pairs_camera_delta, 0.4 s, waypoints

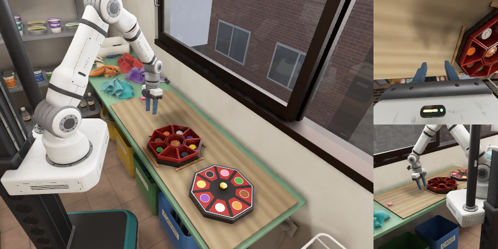R -181 -73 1204, -10 91 40, 69 35 -63, 45. Base. Camera 1601, 6 -79 -61

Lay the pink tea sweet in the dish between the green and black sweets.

position x=-36 y=-67 z=+85 rotation rx=+4.1 ry=+22.6 rz=+10.7 | base forward=+0 left=+0 turn_left=+0.0
